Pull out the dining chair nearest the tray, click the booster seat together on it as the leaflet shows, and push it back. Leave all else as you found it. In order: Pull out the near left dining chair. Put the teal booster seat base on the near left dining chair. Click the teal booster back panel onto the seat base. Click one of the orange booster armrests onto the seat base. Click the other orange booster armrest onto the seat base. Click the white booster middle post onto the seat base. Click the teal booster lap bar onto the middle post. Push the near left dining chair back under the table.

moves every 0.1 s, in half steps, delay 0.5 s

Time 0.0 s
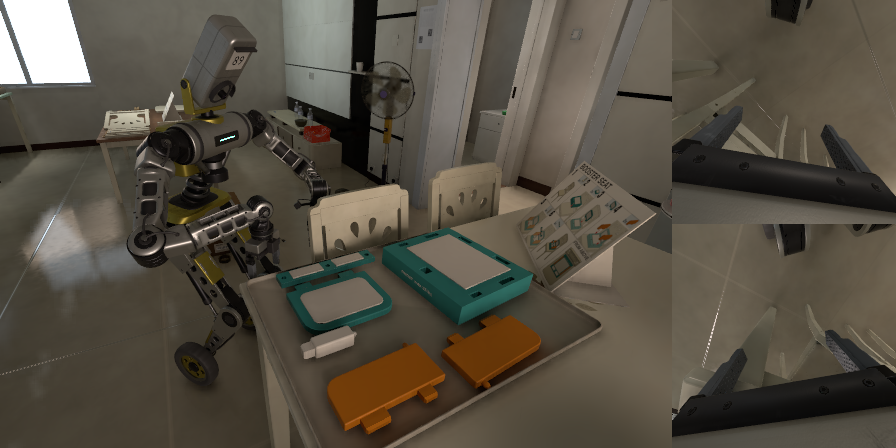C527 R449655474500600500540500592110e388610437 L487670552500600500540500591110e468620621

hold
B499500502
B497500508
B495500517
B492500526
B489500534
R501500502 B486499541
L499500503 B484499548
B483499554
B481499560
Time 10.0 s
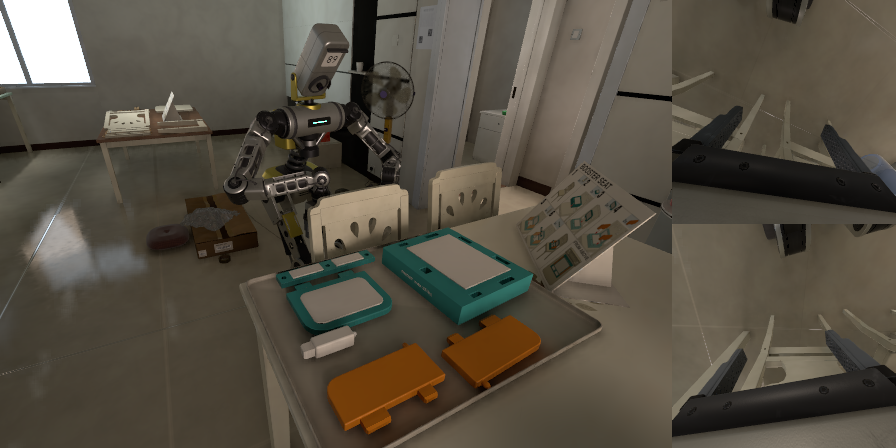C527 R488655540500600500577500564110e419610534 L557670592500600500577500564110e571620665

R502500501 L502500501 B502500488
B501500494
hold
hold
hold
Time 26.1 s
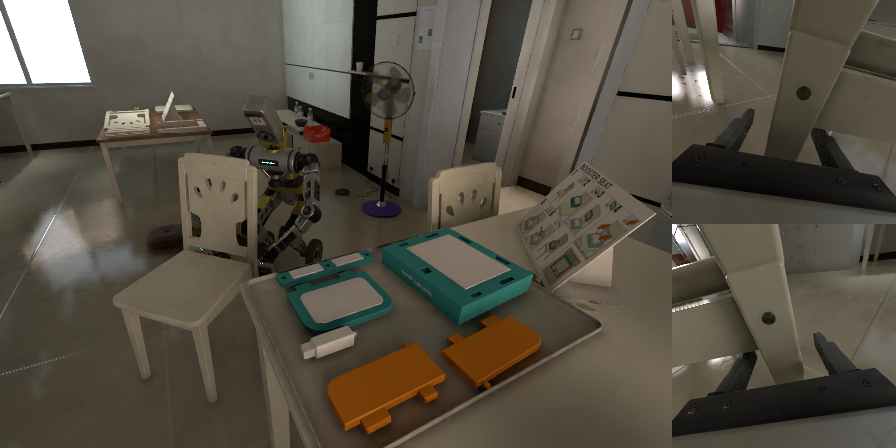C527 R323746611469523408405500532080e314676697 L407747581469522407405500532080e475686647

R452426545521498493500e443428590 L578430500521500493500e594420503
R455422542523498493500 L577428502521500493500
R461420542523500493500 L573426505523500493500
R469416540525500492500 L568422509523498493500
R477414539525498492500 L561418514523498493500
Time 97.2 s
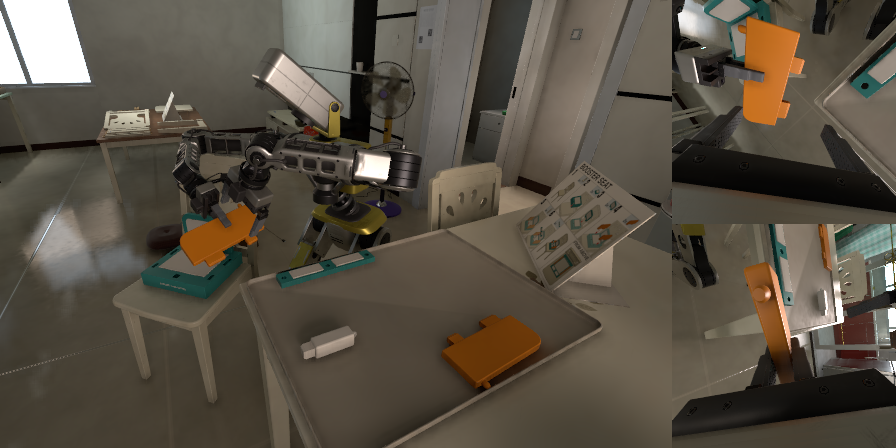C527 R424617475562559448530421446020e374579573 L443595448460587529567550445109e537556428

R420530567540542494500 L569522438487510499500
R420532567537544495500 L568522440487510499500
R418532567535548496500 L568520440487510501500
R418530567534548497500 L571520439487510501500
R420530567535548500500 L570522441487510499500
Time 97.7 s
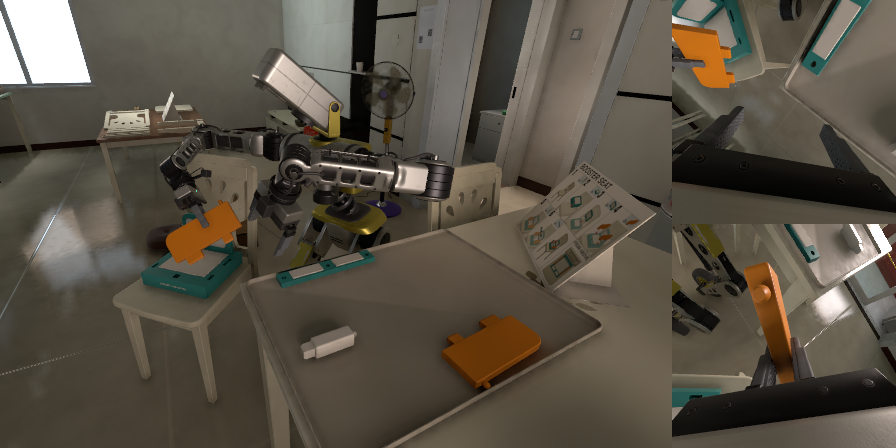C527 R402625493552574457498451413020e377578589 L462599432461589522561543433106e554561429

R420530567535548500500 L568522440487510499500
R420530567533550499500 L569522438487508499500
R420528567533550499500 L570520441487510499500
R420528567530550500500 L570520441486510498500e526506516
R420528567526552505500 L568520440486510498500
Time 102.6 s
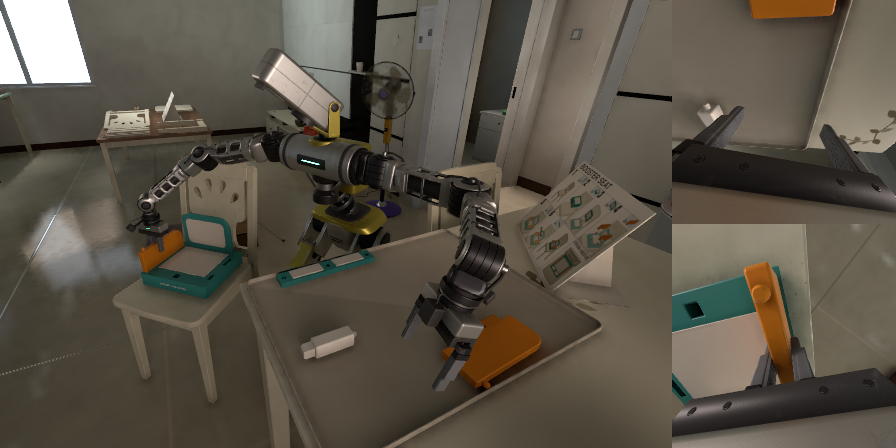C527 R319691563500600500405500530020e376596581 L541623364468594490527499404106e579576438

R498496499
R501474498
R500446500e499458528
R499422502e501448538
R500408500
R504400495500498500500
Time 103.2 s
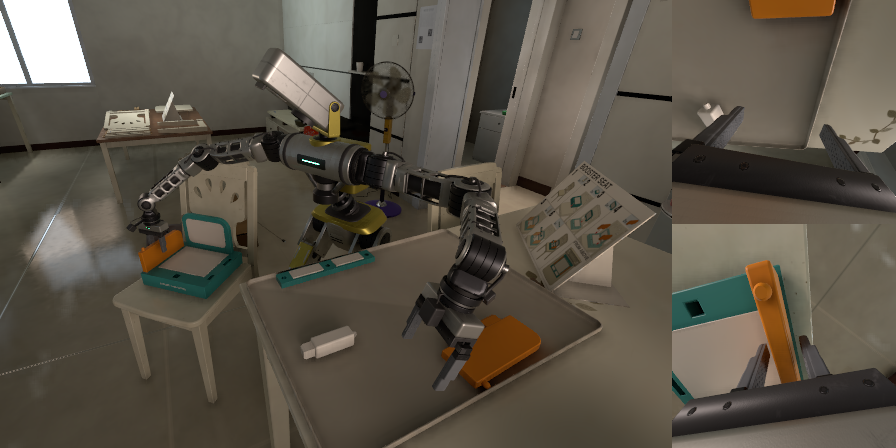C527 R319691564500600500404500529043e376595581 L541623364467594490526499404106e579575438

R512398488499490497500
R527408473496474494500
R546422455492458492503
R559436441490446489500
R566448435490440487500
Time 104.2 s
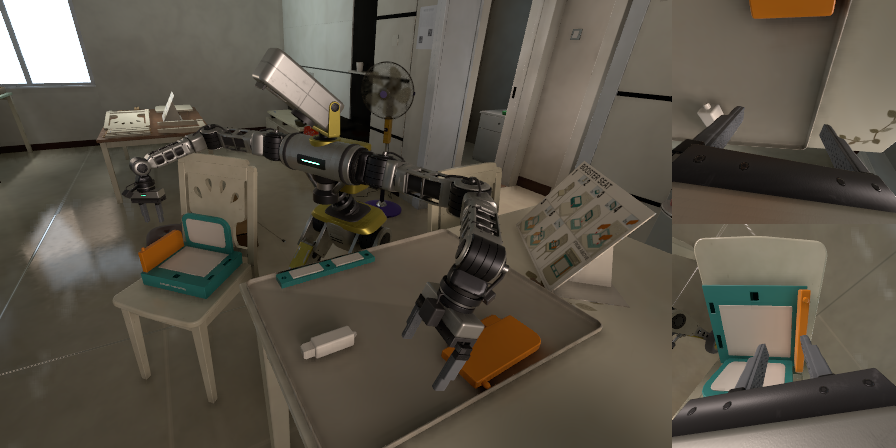C527 R328652554505600495400505501046e381580599 L541623364467594490526499404106e579575438

R568452434483440490500e491484476
R567452433478442490500
R567452433475442491500
R568454436474444491500
R568452436473444492500
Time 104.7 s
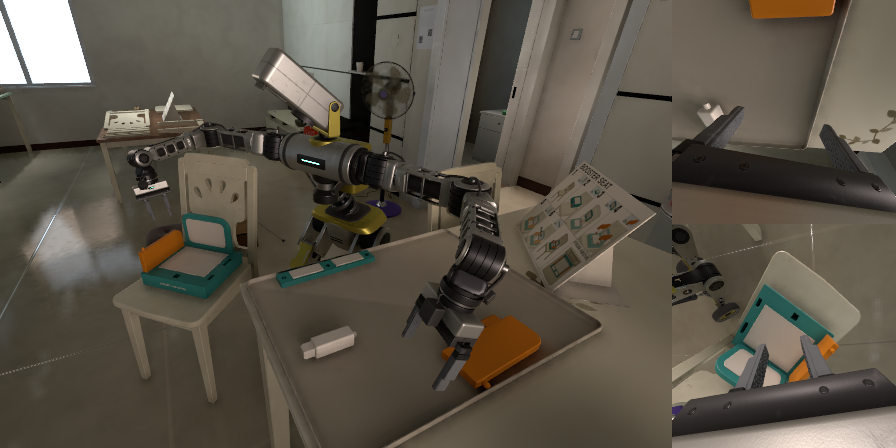C527 R347638536520598493418512444046e380578597 L541623364468594490527499404106e579575438

R566452435473442492500
R566452435473442492500
R565448437473444492500
R560444439470446493500e492480453
R550434441467446494500e495476452
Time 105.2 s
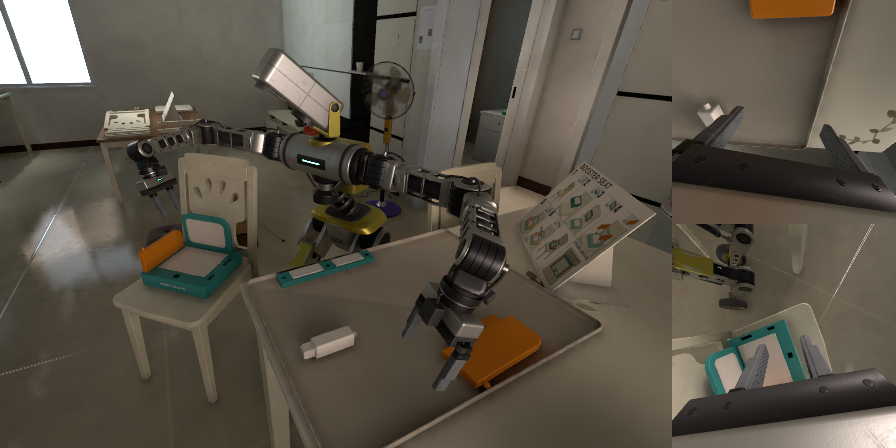C527 R366625518533594487462501407046e378574591 L541623364467594490527499404106e579576438

R541426442465448495500
R536418444462450496500
R533416445460452496500
R531416444459452495500
R531416444458452497500
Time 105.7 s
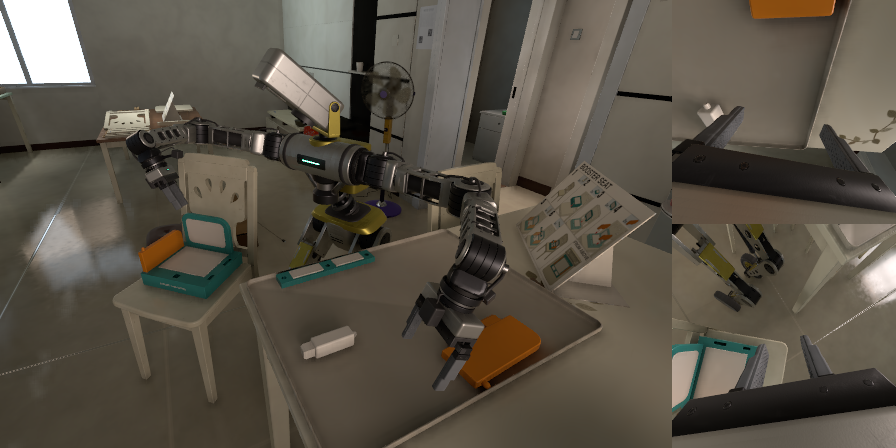C527 R383611501546587485514476404046e375570579 L541623364468594490527499404106e579575438

R532416447460452497500e510474437
R531420450462454496500e516472435
R525436459469462497500
R517454471478472499500
R508476486489486500500
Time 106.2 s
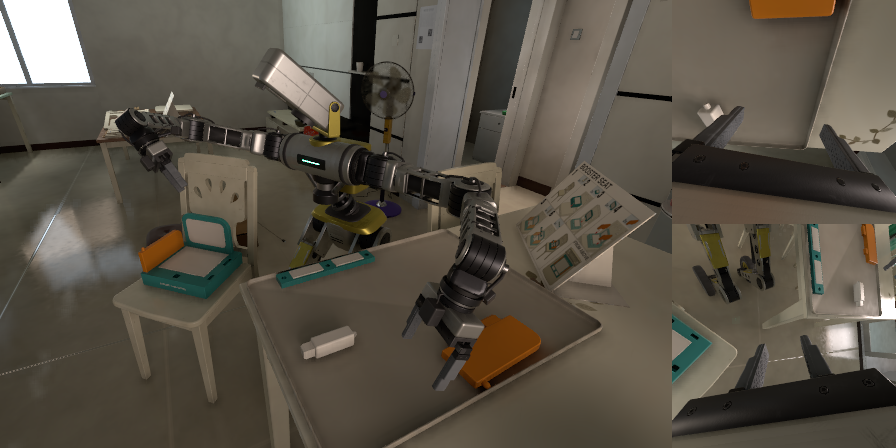C527 R393589485558579480553445436046e375565564 L541623364468594490527499404106e579576438

R504492495
R500500500
hold
hold
hold
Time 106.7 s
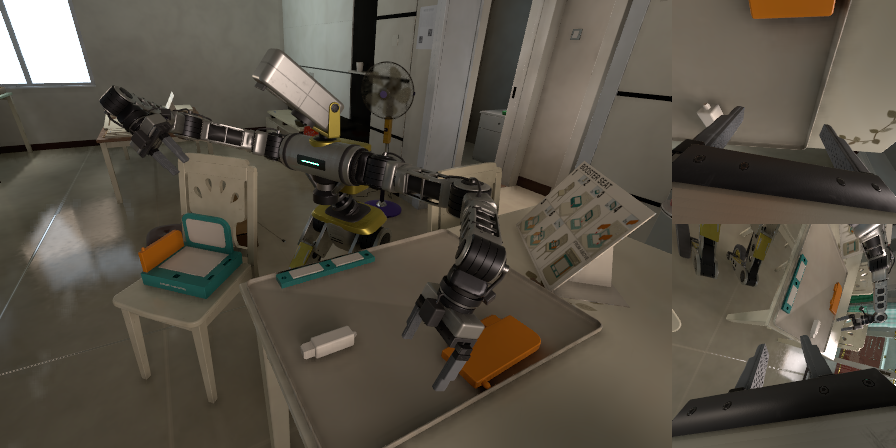C527 R401570473568571481568430479046e379560548 L541623364468594490527499404106e579576438

R498502499
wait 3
B498500504
B494500518
R502500501 B488500536
L506500501 B483499550
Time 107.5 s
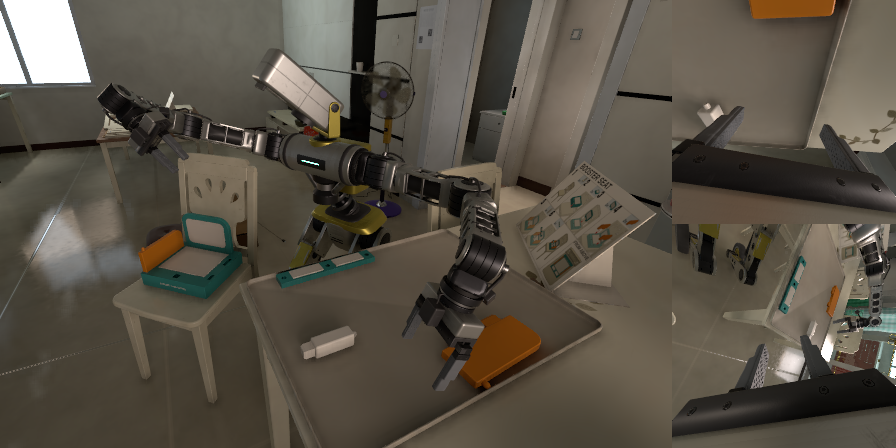C527 R401569473568571481568429481046e379559547 L541623364467594490526499404106e579576438

B480499558
R500500500 L502498501 B481499559
R501500498 B483499552
B487499538
R497500500498500499500 B493500520
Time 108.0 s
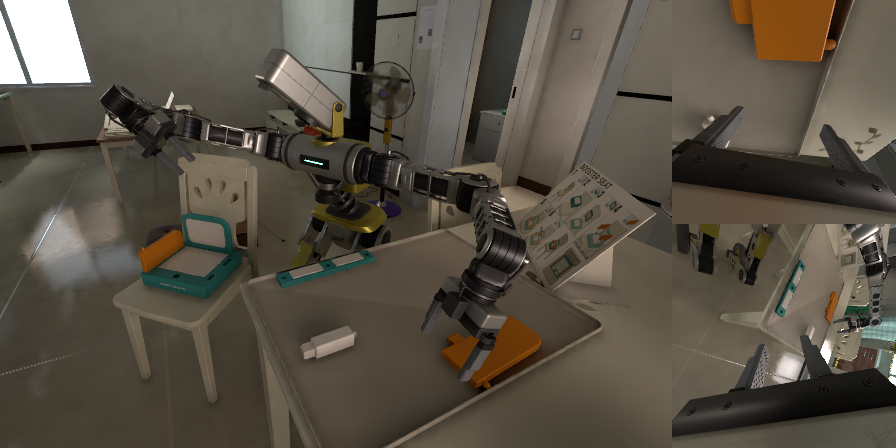C527 R408569468569571486570429486046e380560543 L556623370468594488534499406106e586576445

L496500499
R497502500 L495502496
hold
hold
hold
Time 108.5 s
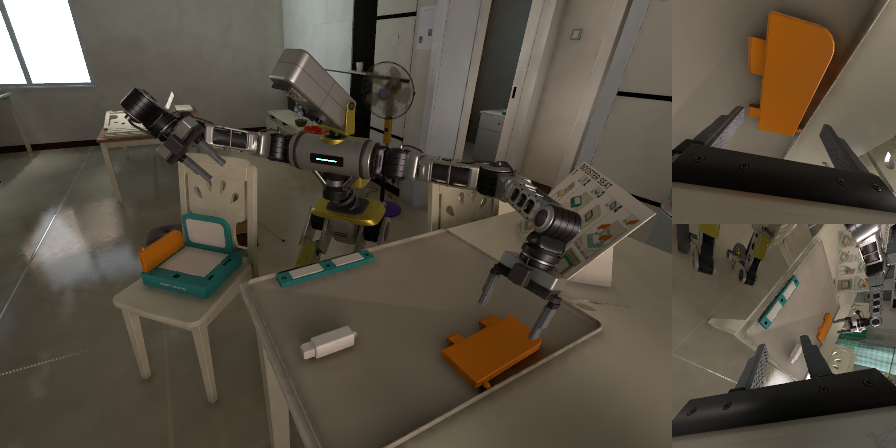C527 R429569461570571499571430500046e388560527 L592623392471594482550499414106e609576472

hold
L500522500
L499546502
L499558502502502501500
L500556500
L498554499
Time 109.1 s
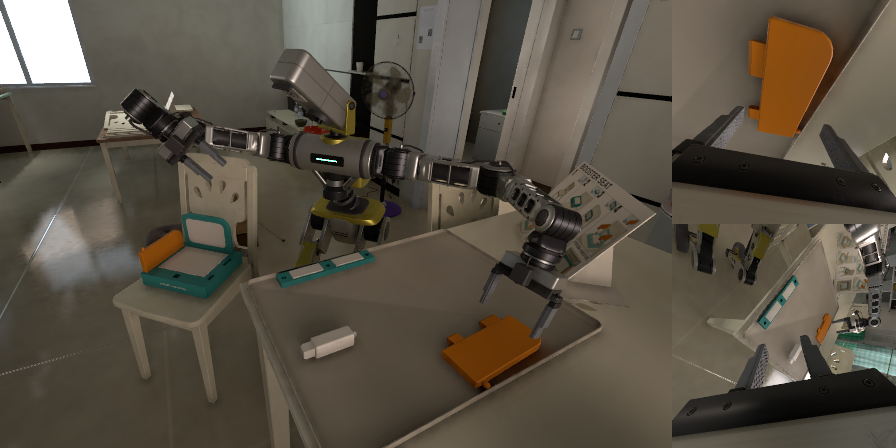C527 R429569460571571499571429500046e388560527 L592623391471594482550499414106e610576473

L500548500
L500536500
L500522500
L500510500
hold
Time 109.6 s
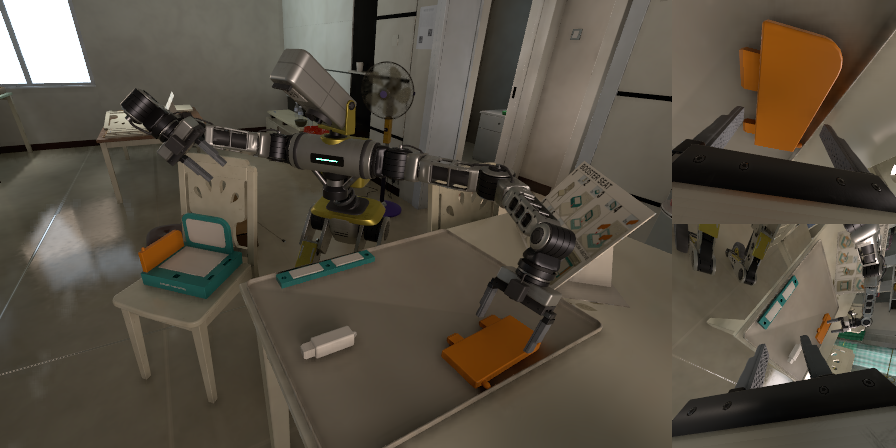C527 R429569460571571499571429500046e388560527 L592634391470594483550500413106e610578473

hold
L500500500500500500460
L500500500500500500460
L500500500500500500460
L500500500500500500490
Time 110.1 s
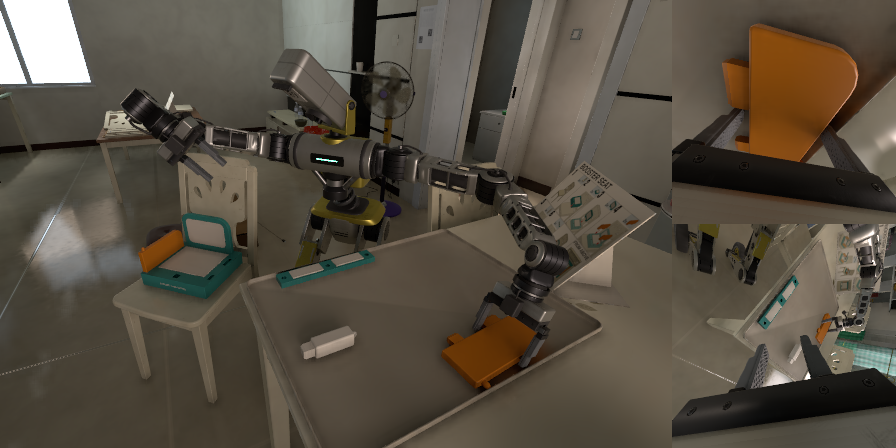C527 R429569460571571499571429500046e388560527 L592643391470594483550500413106e609580472

L500500500500500500490
L500500500500500500490
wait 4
R503502500 L500480500
R504504501 L500456500
R504506501 L500434500
R506506499 L496422502500502500500
R508508499 L476420511499512502500
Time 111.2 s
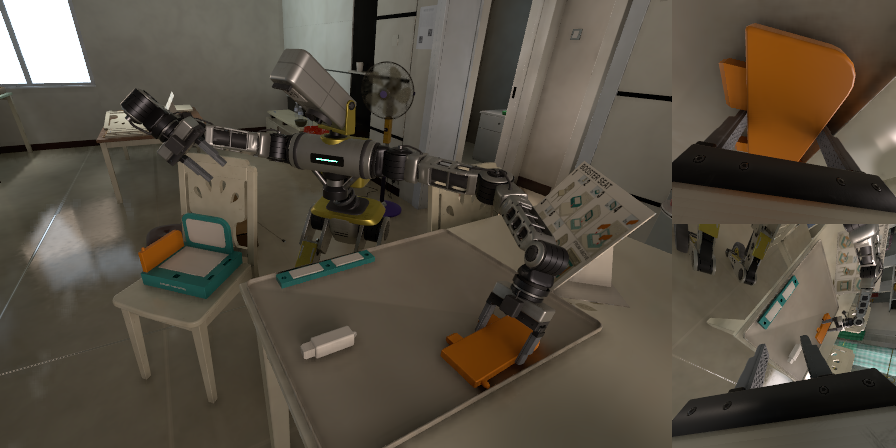C527 R429569460571571499571429500046e388560527 L592643391470594483550500413091e609580472

R510508500 L450428524497524503500
R510510500 L427452536496536502500e507488511
R510510500 L412474542495544503500e505490507
R510510500 L405486545495548506500
R510512500 L404490546495548506500
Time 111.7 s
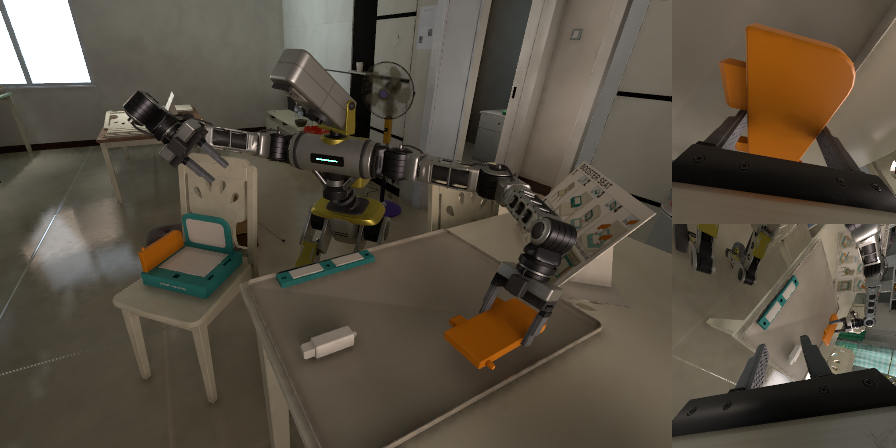C527 R430571460571571499571429500046e387560527 L591628392470594483548500412091e610578473

R513512500 L403490548494548508500
R514512498 L401490546492546509500
R514514498 L402490545492546509500
R513514500 L404490546491546511500
R514514501 L404488546490546512500e484494482
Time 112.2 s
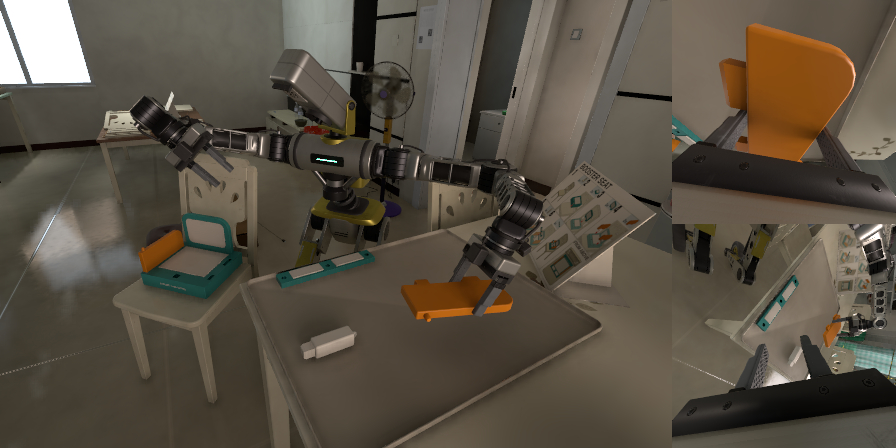C527 R433573461571571499571429500046e387562527 L569618402463592492512496401091e611575475

R516514500 L406488547490546512500e481490479
R514514498 L404488546489546514500e478492477
R514514501 L404490546487544516500e474498474
R514514501 L404490546486544517500e473496476
R513512500 L404488546485542519500
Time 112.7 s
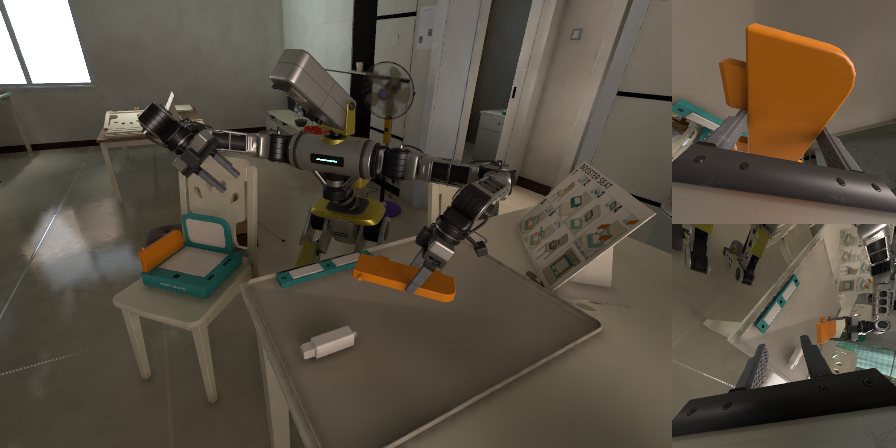C527 R437577460571571499571429500046e386563527 L542615415454589503469488406091e609576472

R511510499 L405486545485542519500
R511510499 L407488546485542519500
R511510499e499496502 L406490547484540520500
R510510500 L404488546484540520500
R507508501 L405486545482538522500
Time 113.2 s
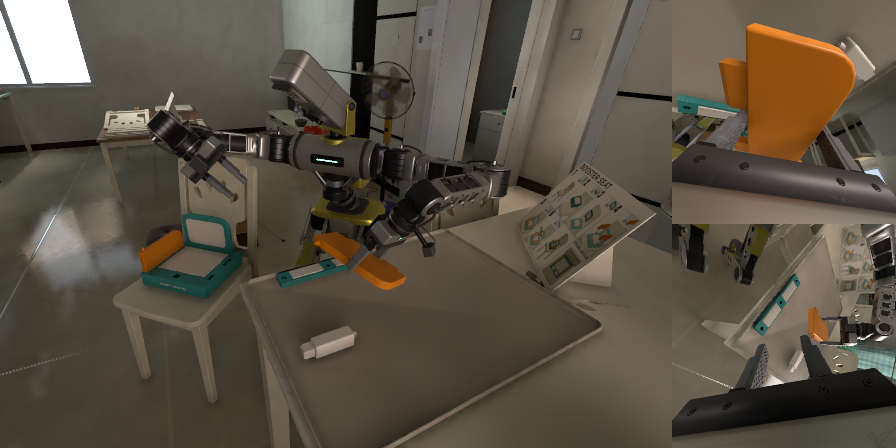C527 R441581460571571499571429500046e386565527 L516613427446583514436470429091e602574465

R506508499 L405488545483538525500
R507504501502500501500 L408488544483536525500e440508472
R507504501 L412488542482534522500e442504476
R506504499 L430490533485528519500e448508481
R503504500 L450494524490520515500e463508488
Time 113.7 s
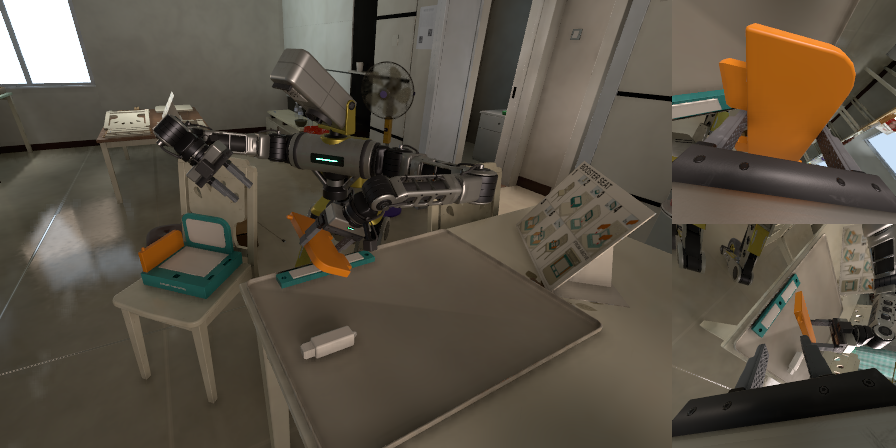C527 R444584460571571499571429500046e386565527 L489609440439576525422449464091e590574456

R503502500 L474496513495510509500e481502495
L492498504e496500499
Le500500500
hold
hold
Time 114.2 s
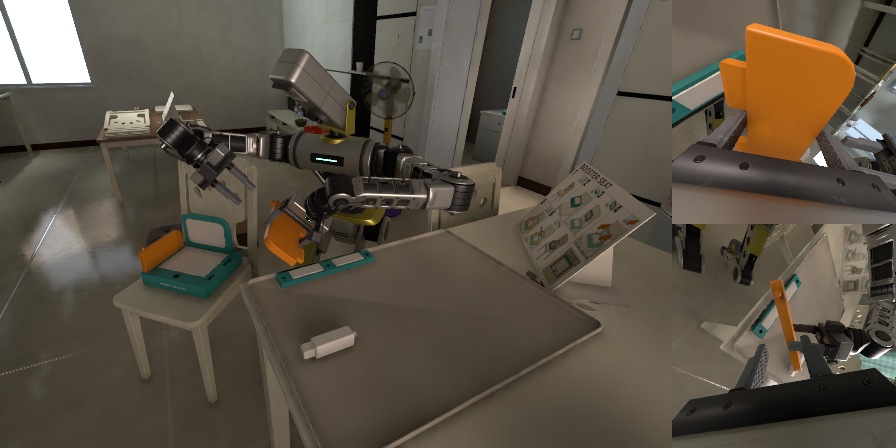C527 R445585460570571500571430500046e386566527 L467606451434567534428431498091e574576449

R500496500e499494502 L500494500e500496500
R500484500e499484502 L500482500e500484500
R500472500e499472502 L500470500e500470500
R499462502e499462502 L500462500e500462500
R500454500e500456500 L500454500e500456500
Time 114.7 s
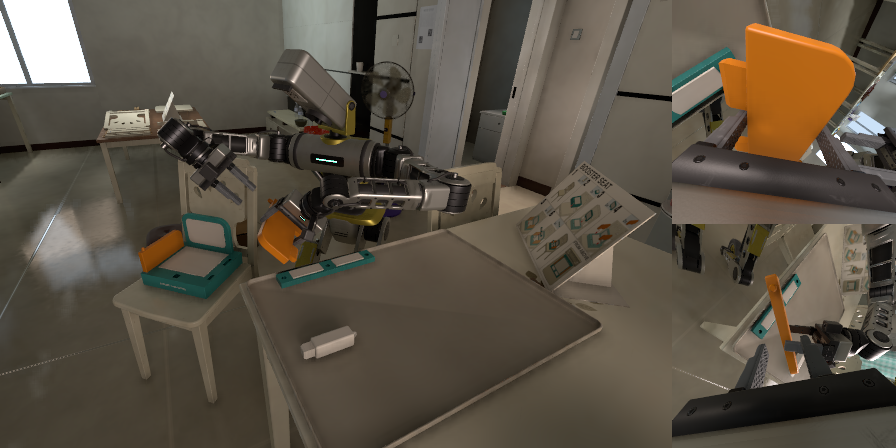C527 R445585460570571500571430500046e386566527 L465606452433566534430429500091e571576448

R500446500e501452498 L502444501e500452500
R500448500e501452498 L500446500e500452500
R500450500e500452500 L500450500e500452500
R500452500e500454500 L500452500e500454500
R500454500e500456500 L500454500e500456500
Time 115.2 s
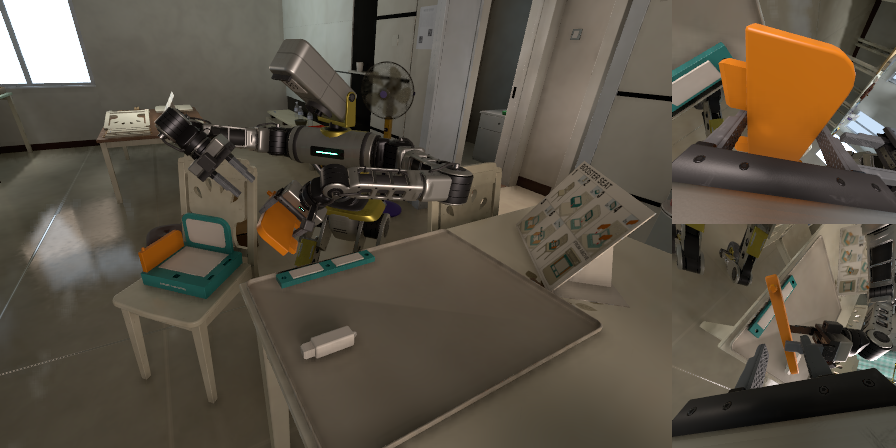C527 R445578460570571500571430500046e386560527 L465599452433566534430429500091e571571448

R500458500e499456502 L500458500e500456500
R500456500e499456502 L500456500e500456500
R500456500e499456502 L500456500e500456500
R500456500e499456502 L500456500e500456500
R500458500e499456502 L500456500e500456500
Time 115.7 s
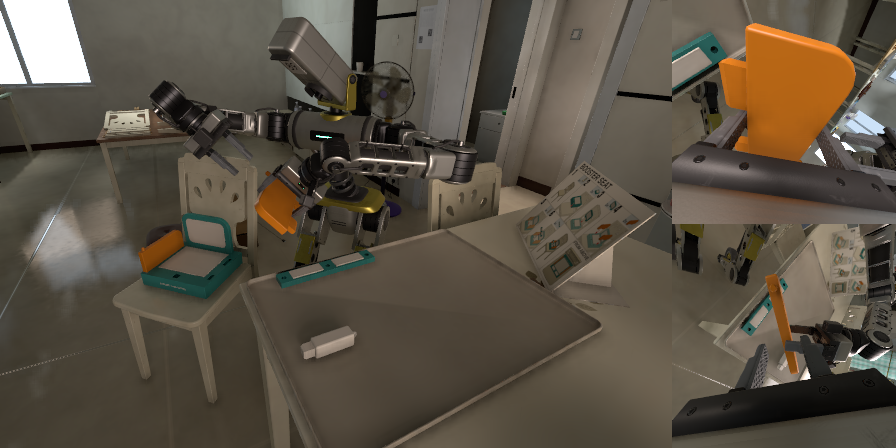C527 R445564460570571500571430500046e386547526 L465585452433566534430429500091e571558448

R500454500e500454500 L500452500e500454500
R500454500e500454500 L500454500e500454500
R500458500e499456502 L500456500e500454500
R500466500e497460503 L500464500e500458500
R500476500e497468503 L500476500e500468500
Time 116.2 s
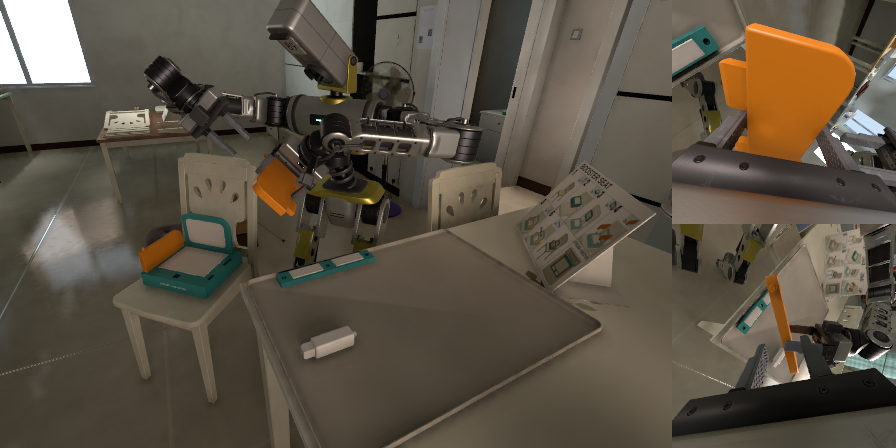C527 R445552460570571500571430500046e386535526 L465573452433566534430429500091e571545448

R500488500 L500488500
hold
hold
hold
L502498501
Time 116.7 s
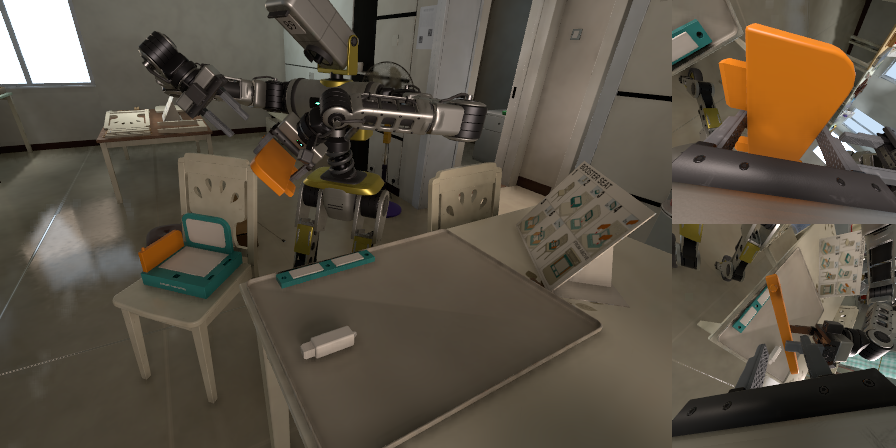C527 R445541460570571500571430500046e386523527 L464561452433566534430429500091e571533448

hold
R510508500
R523522500498500499500
R536534500500498497500
R543542501500498497500
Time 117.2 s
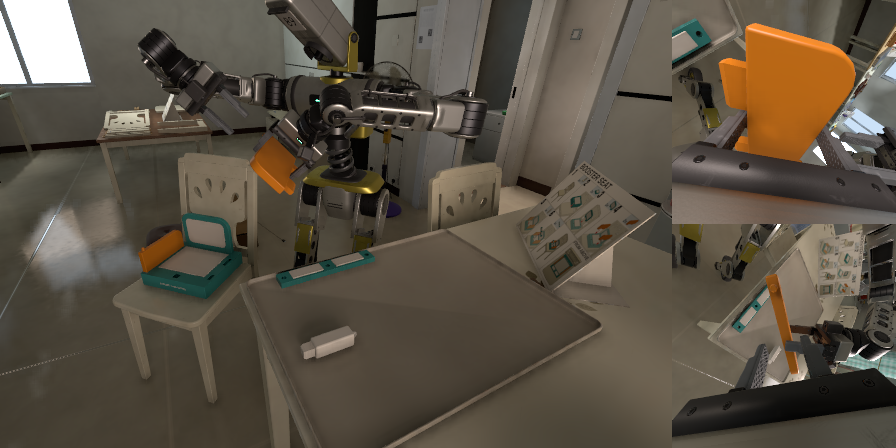C527 R445540460570571500571430500046e386521527 L465561452433566534430429500091e571531448

R543542501
R537536502498500499500
R534534499
R534534499e506504489
R533532501
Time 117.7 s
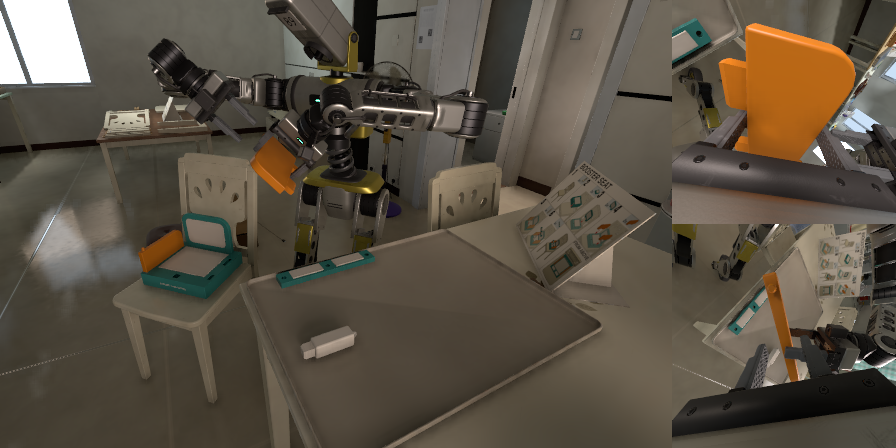C527 R451545460571570500570429501046e386523526 L465561452433566534430429500091e571531448

R528526500
R518520499
R508508499
hold
R499498502500500500460
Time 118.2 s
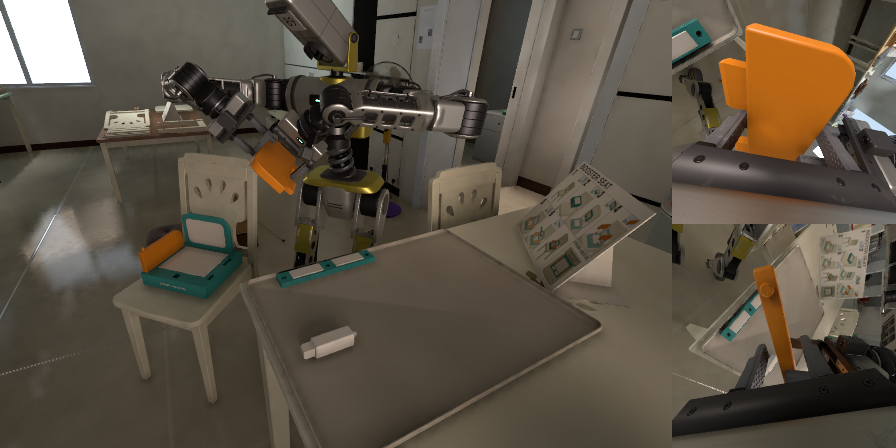C527 R461556460572570500570428501046e387527523 L465561452433566534430429500091e571531448

R499498502500500500460
R500500500500500500460
R501498498500500500480
hold
hold
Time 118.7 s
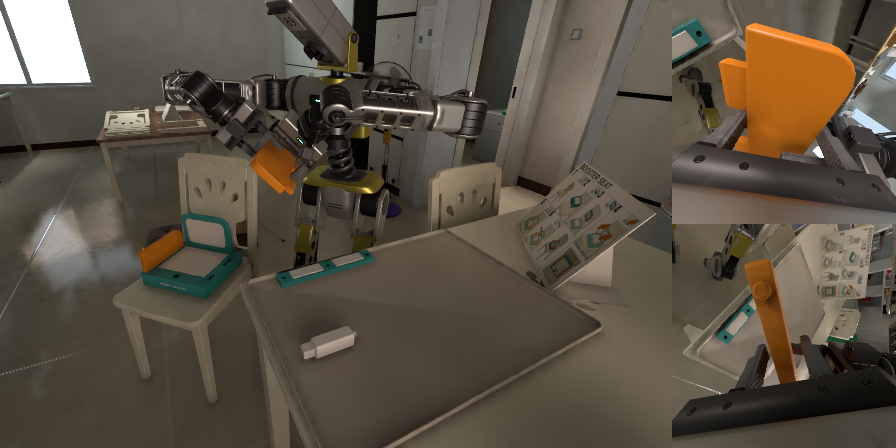C527 R465559460572570500570428501046e388528522 L465561452433566534430429500091e571531448

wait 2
L500502500500500500518
hold
R500500500
hold
R496504502 L501496498
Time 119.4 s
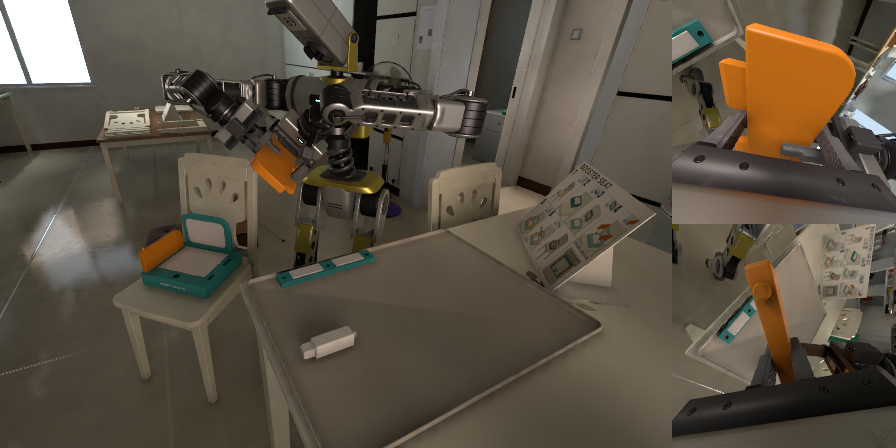C527 R465559460571570500570429501020e388527522 L465561452434567534429429500091e571531448

R482520501 L515482491
R466536504497496500500 L532468482
R457548519489486504500 L550458476501498498500
R452556538478474508500 L562460470505492494484
R447562553469462513500 L569488471512482482500e545484518
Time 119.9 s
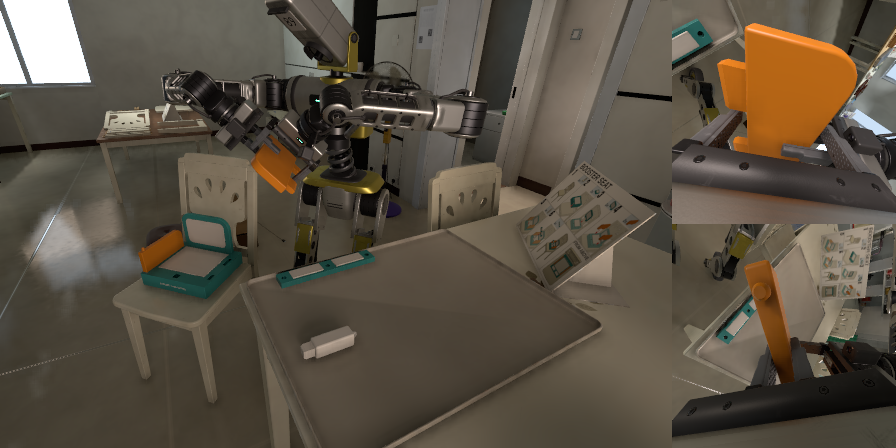C527 R465559460572570500570428501020e388528522 L465561452434567534429429500109e571531448

R444566560465454515500 L571522475521470471475e543484519
R444568563463452517500 L570542480525466466500e539492518
R444570563463452517500 L568548480526464464486e527494514
R444568563463450517500 L566548481523464465500
R444568563463450517500e486512566 L565548483523464465486
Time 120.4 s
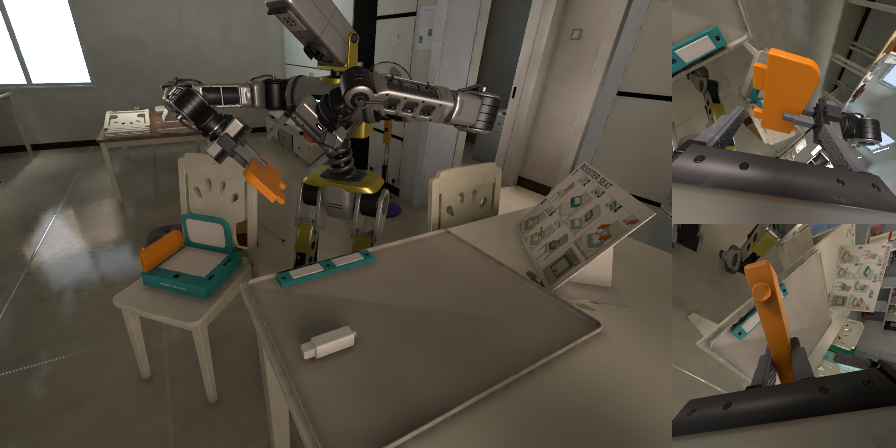C527 R454571466569573501571432519020e384533528 L477552446434568533427432495093e579529451

R444568563466448516500e489506565 L565548483523464465500
R443568562469446516500 L566548481523464465494
R443568562475446516500 L566548481520462465500
R443568565476444517500 L565550483518460465500
R443568565476442517500 L565548483513458467500
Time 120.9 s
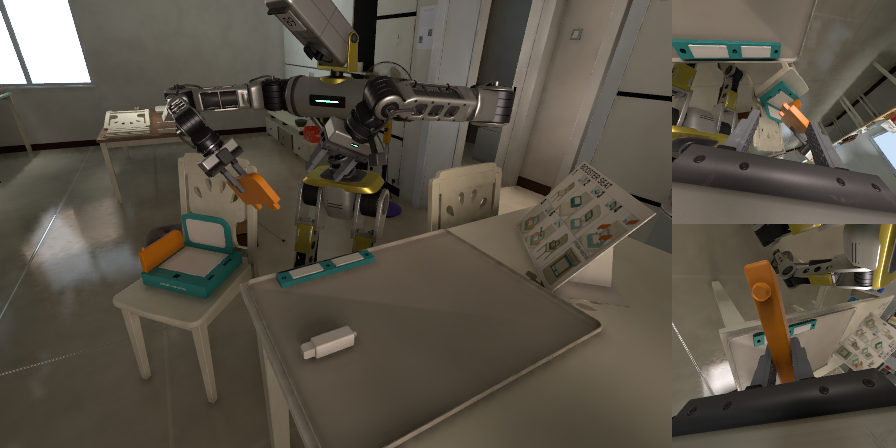C527 R439590483555583503558459570020e378539545 L496564440448580530418463456052e588527455

R443566562477444515500 L566548481511458468500
R443566562477444515500 L566548481509458466500
R443566562477442515500 L566548481510456465500e508496506
R444566563480442515500 L566546481510456465500
R444566563483442515500 L565546480509458466500
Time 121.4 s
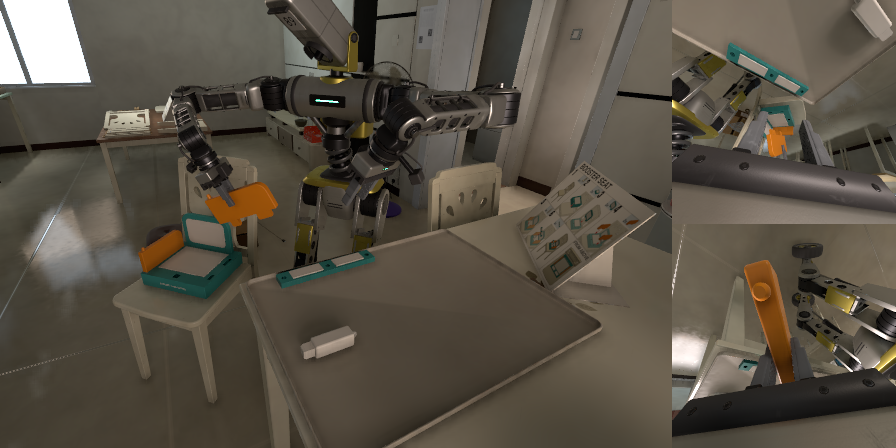C527 R423609501540591504517488598020e376542562 L514577436464588531435500424045e593528458

R444566563487440516500 L565548483508456468500
R441566563491438518500 L565546483505456468500
R441566563492438517500 L566546481501456467500
R443566562493440515500 L568546480498456468500
R443566562492440517500 L566546481495454468500
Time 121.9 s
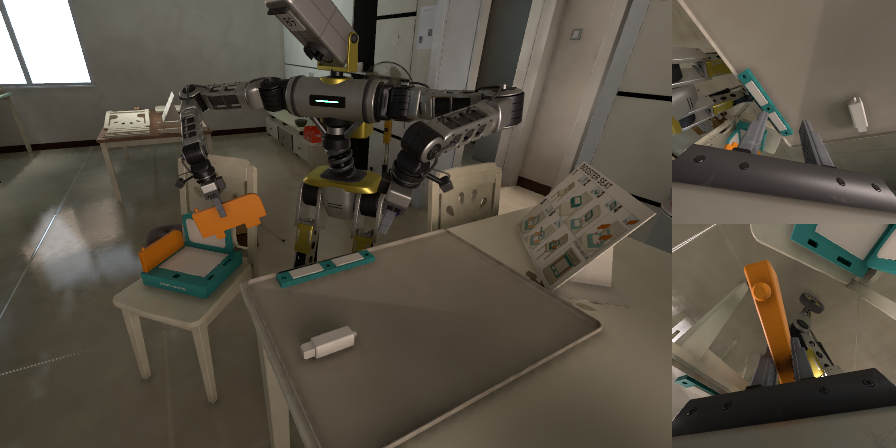C527 R407628518525597503464507593020e377542577 L532590431481594528475523406045e597528461

R446570557492444517500 L566546481495454468500e500502500
R458580546494454511500 L566546481495456468500
R472592531497468507500e494536459 L565544480495456468500
R486600517499484504500 L562544483494456469500
R496594502 L558540485494460472500
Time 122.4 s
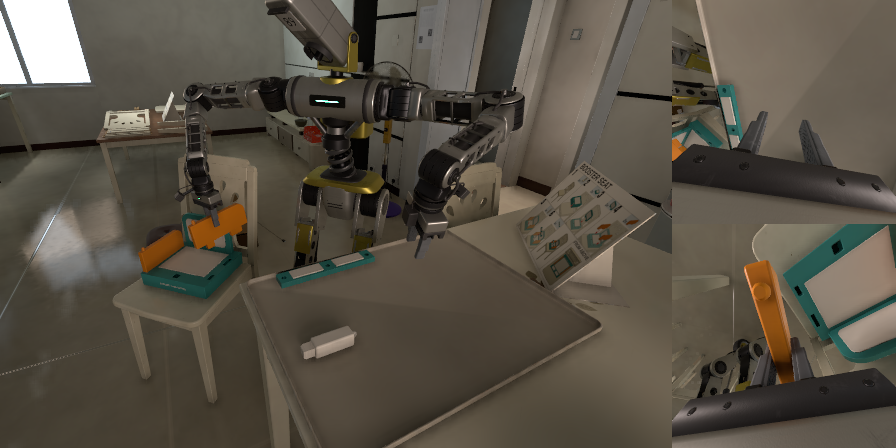C527 R392646535508600504418504557020e378541584 L550603425498596526524526406045e599531462

R502578501 L547532489495468478500
R500554500 L532522492497478485500
R500526500 L517510495499490492500
hold
hold
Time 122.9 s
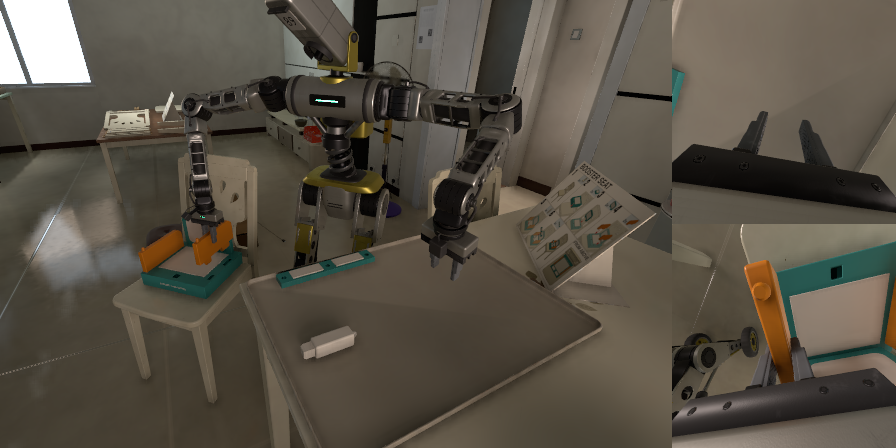C527 R383671544500600501404499529020e378549577 L568615421516595525566508425045e597533461

R500500500
hold
hold
R500506500498500499500
R500514497
R500518500498502499500
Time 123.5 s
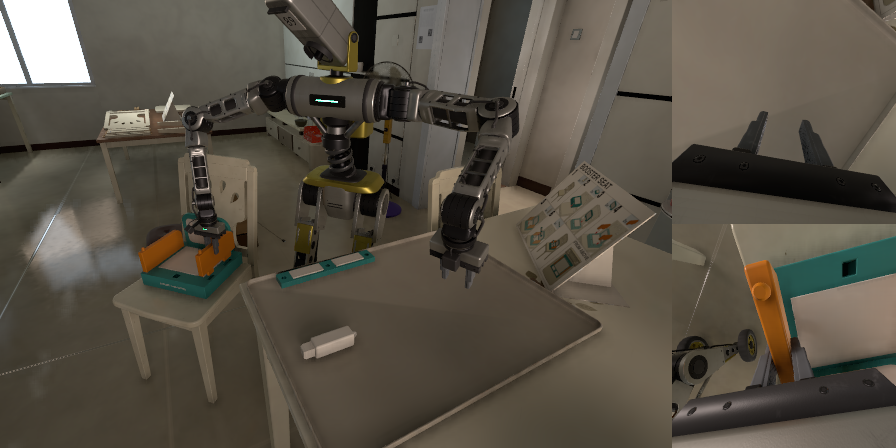C527 R383681544499600501404499529020e379559569 L574619419522594526576500435045e596535459

R500518500
R500520500
R500524500
R501526498
R501526498
R500526500
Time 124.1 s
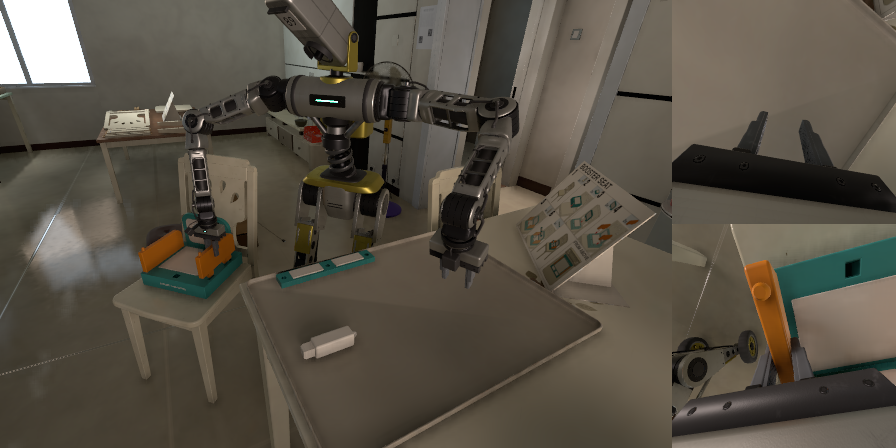C527 R383684544500600500404500530020e380561568 L574619419522594526576500435045e596535460

R500524500
R500522500
R502520501
R502510501
R502500501
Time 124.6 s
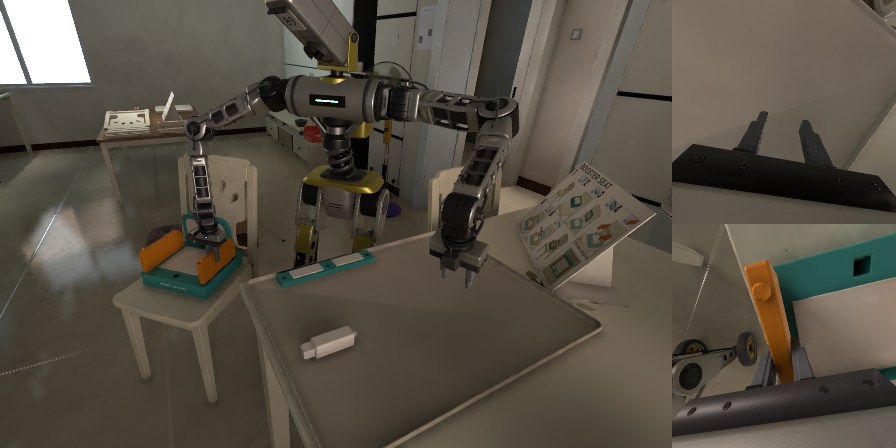C527 R383690544500600500404500529020e382566564 L574619419522594526576500435045e596535460

hold
R500498500
hold
hold
hold
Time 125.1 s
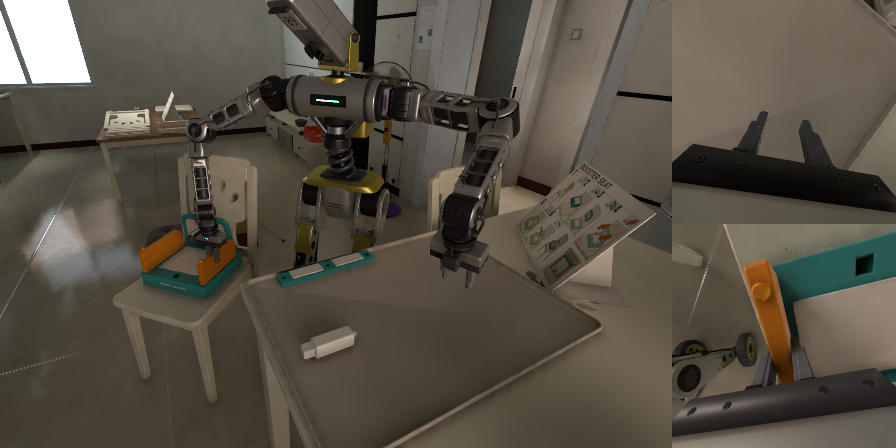C527 R383691544500600500405500530020e383567564 L574620419522594526576500435045e596535459

hold
hold
R503496500
hold
hold
R501496498500500500523
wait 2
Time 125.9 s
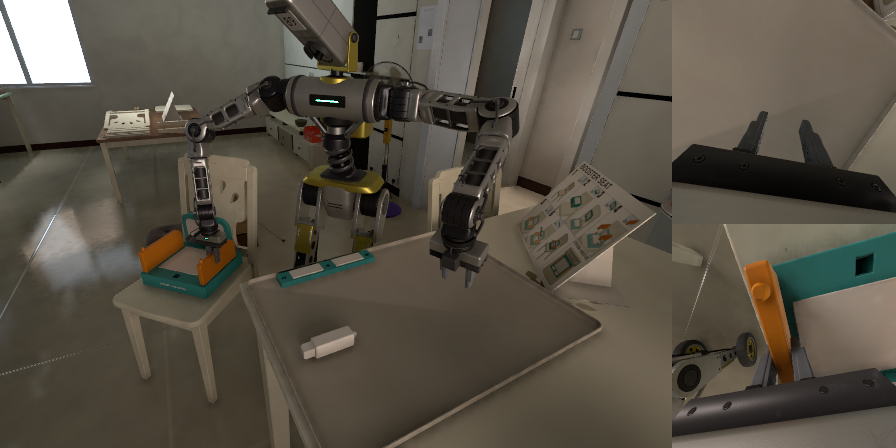C527 R383691544500600500404500530020e382567564 L574619419522594526576500435045e596535460

L500502500
hold
R499484502 L497500497
R499458502 L493500497499500502500
R500434500 L490500497497500503500
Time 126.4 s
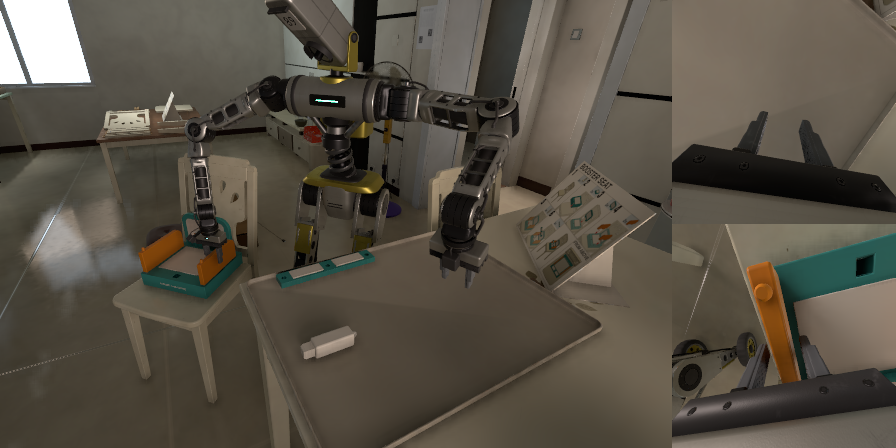C527 R383690544500600500404500529043e382566564 L574619419522594526576500435045e596535460

R500418500 L488500496497502503500
R501408498498500499500 L485500493497502503500
R504400495498500499504 L482500491497502503500
R511398486498500496500 L482500491496502505500
R518400474499500492504 L479502491496504505500
